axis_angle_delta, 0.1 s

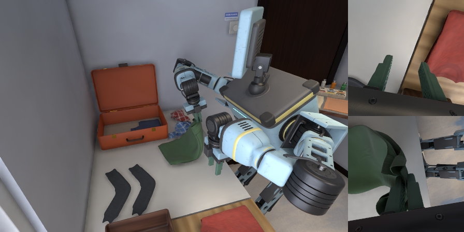R 308 -187 211, -25 2 -97, -96 8 25, 7. L 395 140 196, 0 -1 -100, 0 100 -1, 44. Base. Camera 720 636 773, -27 -82 -50, -94 33 -3

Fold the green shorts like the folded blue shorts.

right position: -1.2 0.2 -0.1; rotation: 0.09 1.00 0.00 2.9; gripper: 0.6
left position: 0.0 0.0 0.0
base: 0.0 0.0 0.0
